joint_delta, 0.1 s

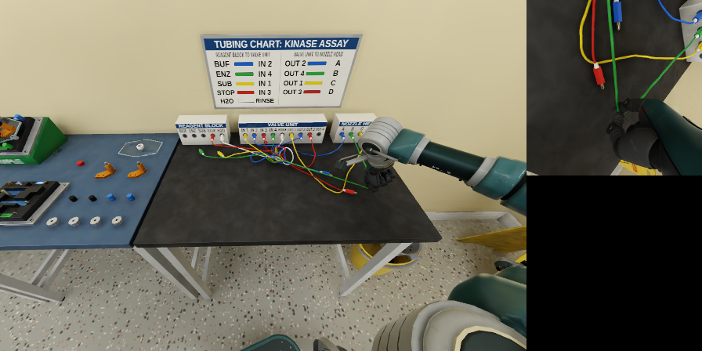R joints 88 90 -94 111 -118 97 -150, 342 -496 74, -64 -28 -71, 75 -41 -52, 0, tips 33 78 94, 29 110 121, 5 40 64, -10 37 59, -22 37 54. Torso joints 664. Base. Head -20 46. Camera 129 -32 536, 65 -24 -72, -34 -94 0

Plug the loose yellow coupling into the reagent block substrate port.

R499502499496498503500500t500500501i497495502m500500500r500500501l500500500 B500500500
